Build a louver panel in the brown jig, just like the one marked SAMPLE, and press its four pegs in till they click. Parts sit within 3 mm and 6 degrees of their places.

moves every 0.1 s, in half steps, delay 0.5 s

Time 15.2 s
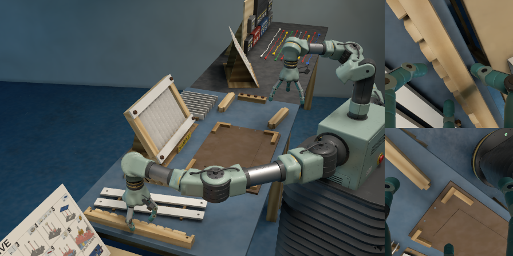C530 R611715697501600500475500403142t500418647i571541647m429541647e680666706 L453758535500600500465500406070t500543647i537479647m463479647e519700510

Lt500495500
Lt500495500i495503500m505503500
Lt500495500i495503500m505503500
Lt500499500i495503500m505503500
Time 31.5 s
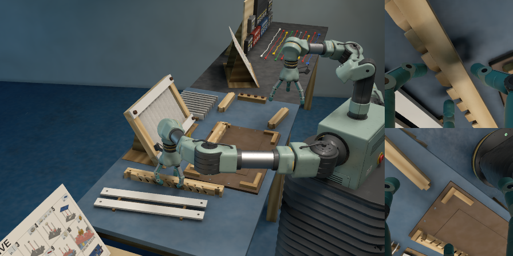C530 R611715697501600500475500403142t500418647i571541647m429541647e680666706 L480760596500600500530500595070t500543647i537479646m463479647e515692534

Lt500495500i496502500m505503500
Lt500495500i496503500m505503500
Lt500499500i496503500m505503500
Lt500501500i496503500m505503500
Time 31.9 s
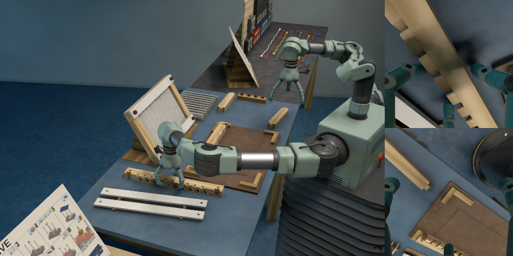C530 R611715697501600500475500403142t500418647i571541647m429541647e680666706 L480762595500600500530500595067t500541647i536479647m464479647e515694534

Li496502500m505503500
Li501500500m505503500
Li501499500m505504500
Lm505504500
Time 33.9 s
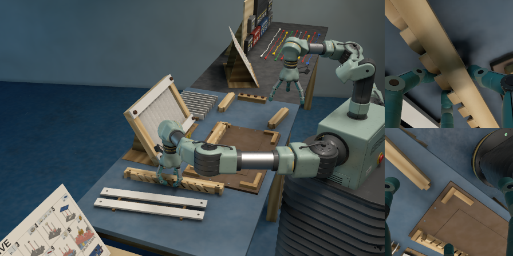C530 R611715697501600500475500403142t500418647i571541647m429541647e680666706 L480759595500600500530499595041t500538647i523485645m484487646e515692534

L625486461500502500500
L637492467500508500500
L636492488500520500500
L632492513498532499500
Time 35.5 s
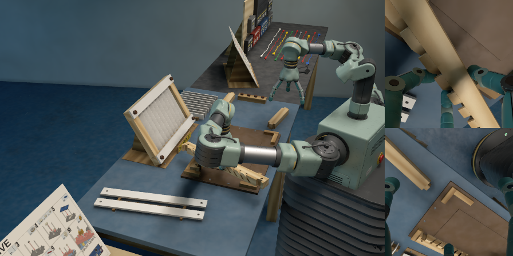C530 R611715697501600500475500403142t500418647i571541647m429541647e680666706 L531742602500600500572500569041t500538647i523485645m484487646e516682533

L567504565500552500500
L565506566500552500500
L562508567498552499500
L562508567500552500500
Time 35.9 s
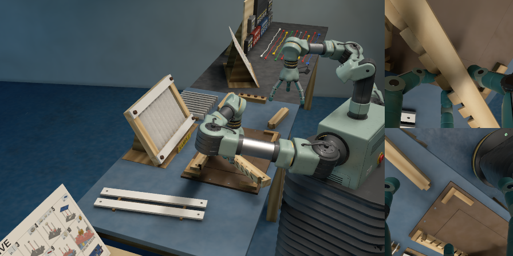C530 R611715697501600500475500403142t500418647i571541647m429541647e680666706 L544742613500600499590500543041t500538647i523485645m484487646e517680550

L560510566500550500500
L560510566500550500500
L557512565500550500500
L554510561500548500500e537512575
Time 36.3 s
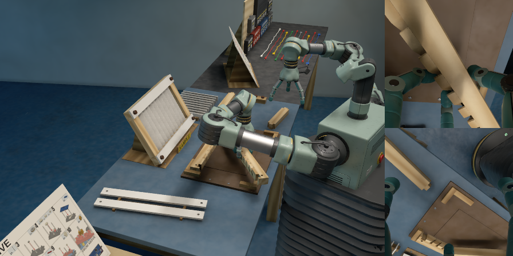C530 R611715697500600500475500403142t500418647i571541647m429541647e680666706 L554744623500600498599501516041t500538647i523485645m484487646e521679565

L547508552500540500500e533510563
L538504539501532498500
L524502524i499504500m502507498
hold
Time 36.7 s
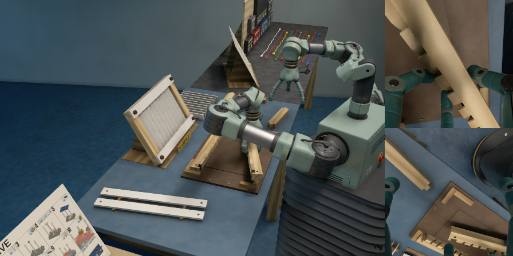C530 R611715697500600500475500403142t500418647i571541647m429541647e680666706 L563745633499600498600501492041t500538647i523485645m484487646e525678576

hold
L501496498500502500500
hold
hold
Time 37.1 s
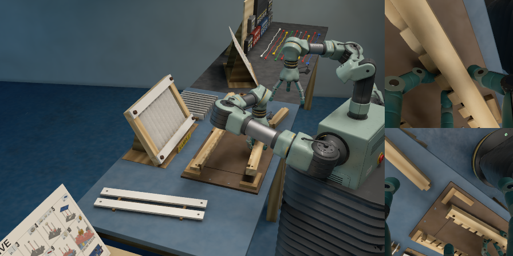C530 R611715698500600500475500403142t500418647i571541647m429541647e680666706 L571747642499600497595500469041t500538647i523485645m484487646e531679586

L502496496
hold
hold
L500496496
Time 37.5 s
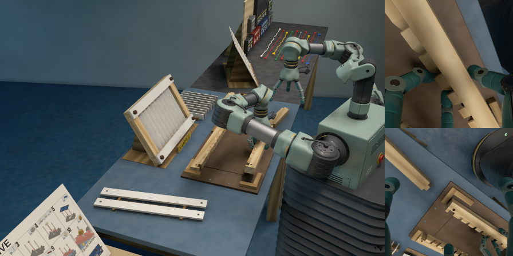C530 R611715697500600500475500403142t500418647i571541647m429541647e680666706 L572748643499600498594500465041t500538647i523486645m484487646e532680588

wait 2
L500506496503500499500
L499514493503502497500
L499522493504502495500
L497524492504502495500
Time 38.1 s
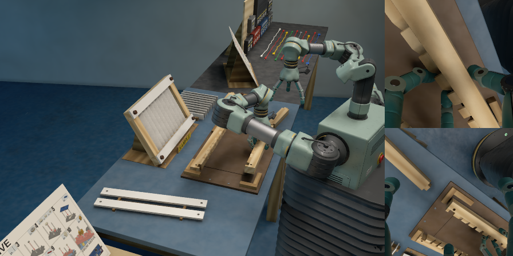C530 R611715697500600500475500403142t500418647i571541647m429541647e680666706 L572748643499600497594500465041t500538647i523486645m484487646e532679588

L496524494504502495500
L498524495504502495500
L499516497
L502510501
hold
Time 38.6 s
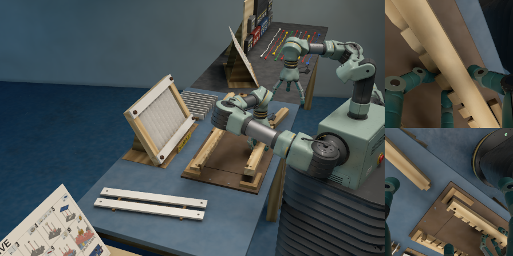C530 R611715697500600500475500403142t500418647i571541647m429541647e680666706 L572750643500600499593500464041t500538647i523486645m484487646e531681587

L503500503
L504500502503500499500
L503502499
L502504496505500498500
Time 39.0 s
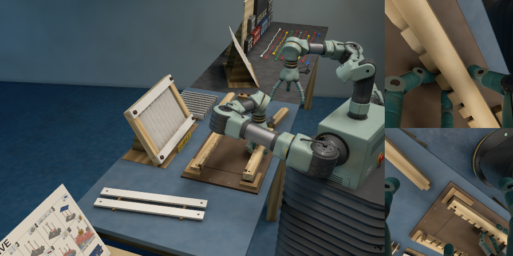C530 R611715697500600500475500403142t500418647i571541647m429541647e680666706 L572754643502600501593498463041t500538647i523486645m484487646e529685586

L502504496
L504504495
L507504494503500499500
L507506494
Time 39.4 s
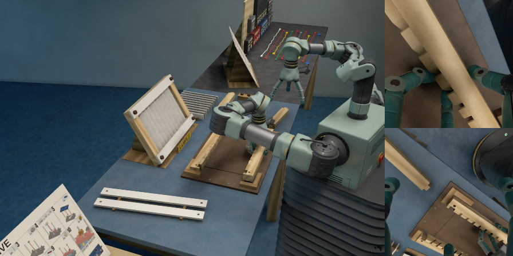C530 R611715697500600500475500403142t500418647i571541647m429541647e680666706 L572755643503600501593498463041t500538647i523486645m484487646e529686586

L505508494
L502508495i498504498m502507498
L501508494
L502506496
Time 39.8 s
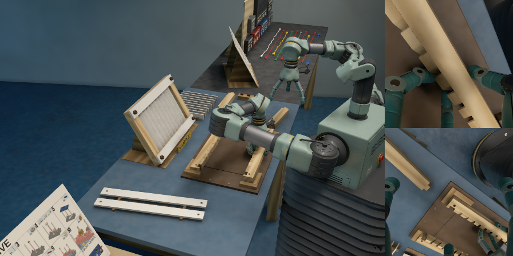C530 R611715697500600500475500403142t500418647i571541647m429541647e680666706 L572756643504600503593498463041t500538647i523486645m484487646e529688585

L502502496
hold
hold
L502500496t500496499i500501500m501504499
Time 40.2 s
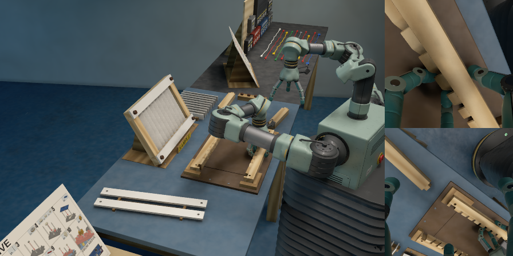C530 R611715697500600500475500403142t500418647i571541647m429541647e680666706 L573758643504600504593498463041t500538647i523486645m484487646e529689585

Lt500499500i500501500m500500501
Lt500502500i502500500m499499500
Lt500503500i503500500m497499500
Lt500504500i504499500m496499500
Lt500508500i510496501m487495500
Lt500505500i513494502m478492500
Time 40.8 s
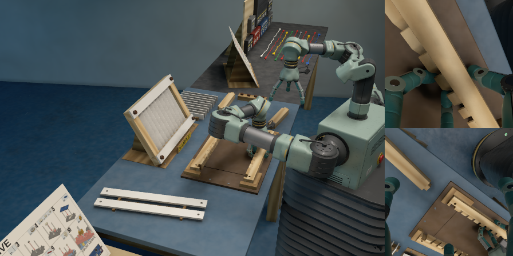C530 R611715697500600500475500403142t500418647i571541647m429541647e680666706 L573759643504600504593498463042t500539647i522485645m484486646e528689585

Lt500501500i514494502m480493500
Lt500496500i507497501m489497500
Li502499500m498500500
L499488497t500498500
L499472497
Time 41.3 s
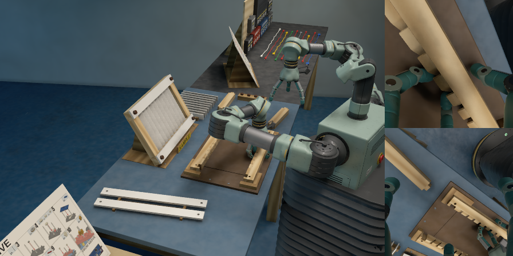C530 R611715697500600500475500403142t500418647i571541647m429541647e680666706 L573759643504600504593498463054t500544647i528483645m477483646e528689585

L501456498
L501444498
L501442498
L501444498
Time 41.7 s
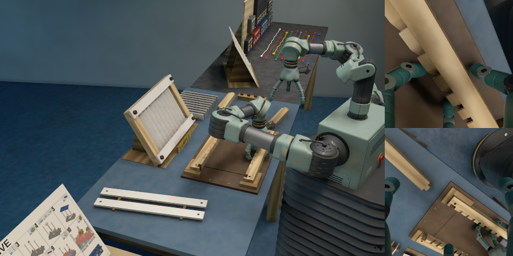C530 R611715697500600500475500403142t500418647i571541647m429541647e680666706 L573759643504600504593498463069t500542647i537479646m463479646e528689585

L500458496
L501472498
hold
hold
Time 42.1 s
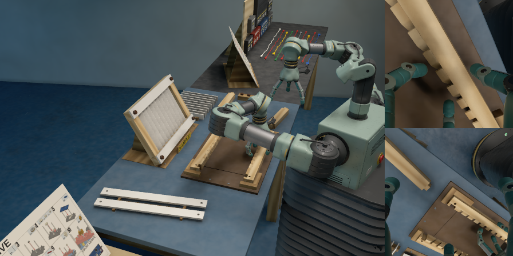C530 R611715697500600500475500403142t500418647i571541647m429541647e680666706 L573753643504600504593498463068t500542647i537479646m464479646e529686585

hold
hold
L500498496 B501497504
B502490517
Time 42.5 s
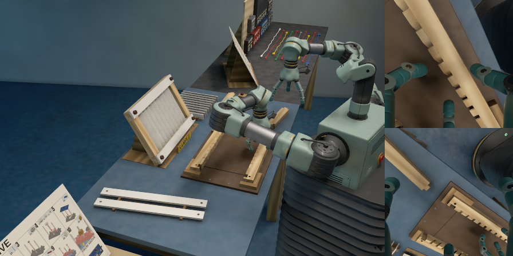C530 R611715697500600500475500403142t500418647i571541647m429541647e680666706 L573747643504600504593498463068t500542647i537479646m464479646e529681584

B505479534
B508469549
B511461559
B512458565
B512458565
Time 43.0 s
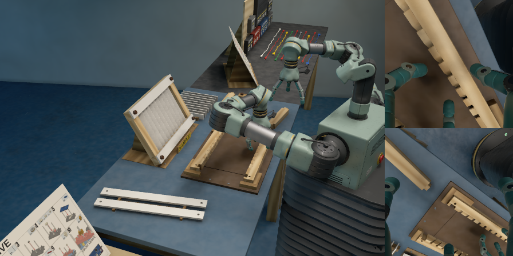C530 R610714697500600500476500403142t500418647i571541647m429541647e678666708 L572746643504600504593498464068t500542647i537479646m464479646e530681583

B511462560
B509469550
B506478536
B503489518
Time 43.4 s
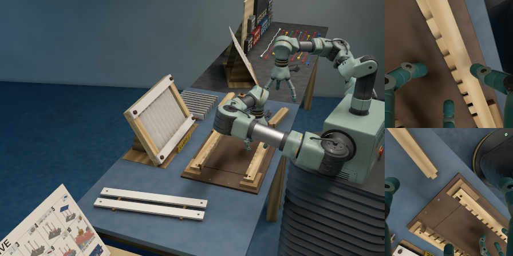C530 R599714702501600500488500401142t500418647i571541647m429541647e666667721 L569747643503600505597498476068t500542647i537479646m464479646e534681579

B500493510
B497487519
B495476537
B494467551
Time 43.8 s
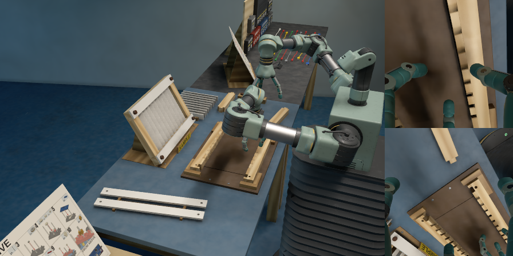C530 R584715708501600500506499400142t500418647i571541647m429541647e646666737 L564747644503600505600498494068t500542647i537479646m464479646e541681574

B493460561
B493456565
B493457565
B494463558
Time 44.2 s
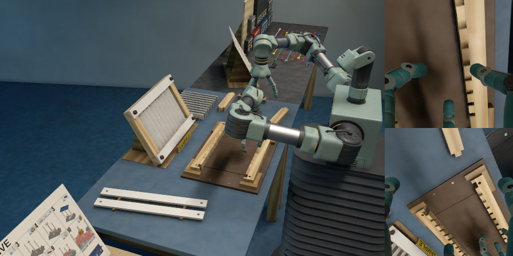C530 R579714707501600500512500401142t500418647i571541647m429541647e640666741 L563747642502600506600498500068t500542647i537479646m464479646e544681572

B495471546
B496481530
B498491514
B497493512
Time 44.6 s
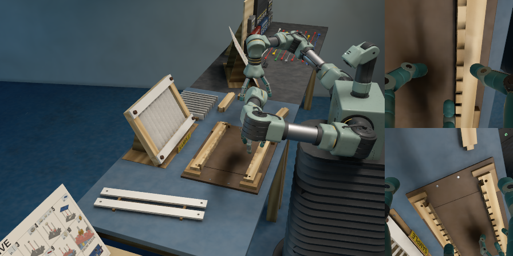C530 R571715707500600500529500404142t500418647i571541647m429541647e625666751 L566747641501600505599498517068t500542647i537479646m464479646e559681568

B493487523
B488477540
B485469554
B483463563
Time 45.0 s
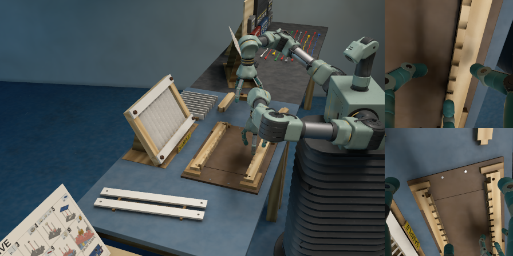C530 R563715705501600500542500409142t500418647i571541647m429541647e610666755 L568747639501600505595498531068t500542647i537479646m464479646e572681565

B482461566
B482463564
B485467557
B488474545
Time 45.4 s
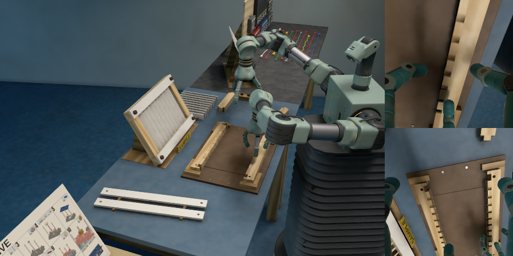C530 R561715701501600501549500413142t500418647i571541647m429541647e605666757 L571747635500600506593497537068t500542647i537479646m464479646e580681564

B492483530
B496493514
B496495512
B490488524
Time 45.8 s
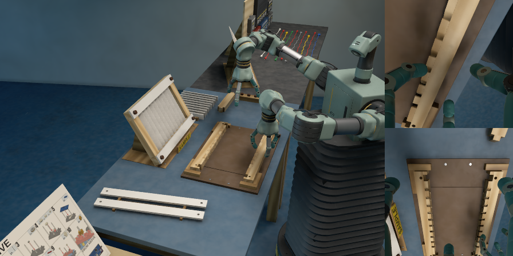C530 R557715696501600500566500425142t500418647i571541647m429541647e586666757 L581746634499600505583498556068t500542647i537479646m464479646e607681564

B484478541
B479471553
B475467562
B474465566
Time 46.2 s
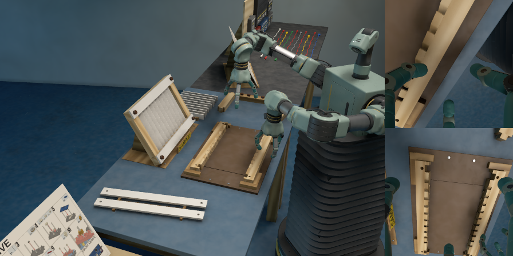C530 R555715693501600500572500430142t500418647i571541647m429541647e581666756 L584747633499600505578498562068t500542647i537479646m464479646e613681565

B476466564
B479470556
B483477544
B489485528
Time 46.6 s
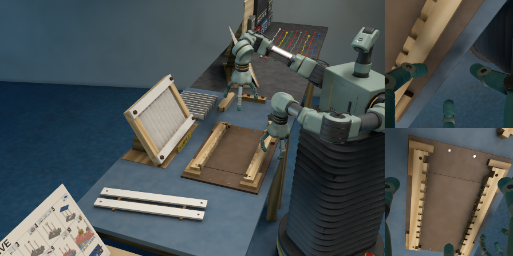C530 R556714687500600500580500440142t500418647i571541647m429541647e572666754 L593746631498600505569498572068t500542647i537479646m464479646e634681570

B495494512
L503498497
hold
hold
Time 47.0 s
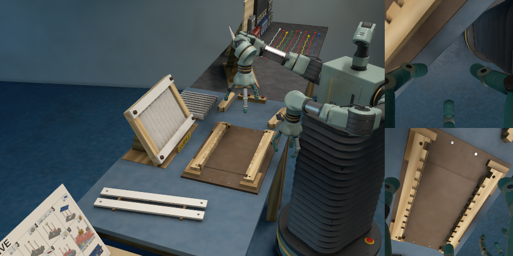C530 R558715681500600500590500456142t500418647i571541647m429541647e563666749 L604747632497600504555498583068t500542647i537479646m464479646e654681578

hold
R500498509t500501500i499500500m501500500 L503496503500498500500
R485502519500506500500t500509500i492496500m508496500 L500494496500490500500
R467506536500512500500t500512500i490494500m510494500 L497490488500480500500
